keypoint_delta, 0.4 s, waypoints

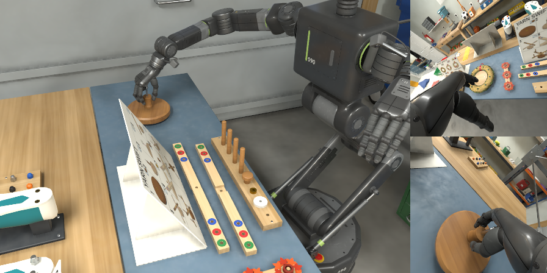R -230 778 1365, 1 100 1, -84 1 -54, 32, tips 15 23 125, 24 70 126, 7 70 125, -10 40 59, -21 40 53. L 362 468 652, -1 100 0, 70 0 71, 96, tips 15 12 123, 21 -106 124, 4 -106 125, -13 -107 122, -28 -104 102. Base. Camera 852, 0 58 82, 100 0 0

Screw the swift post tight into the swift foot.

R500500502469500508528499488t500506500i499494500m500495500r500500507l501499506 L500500500 B500500500
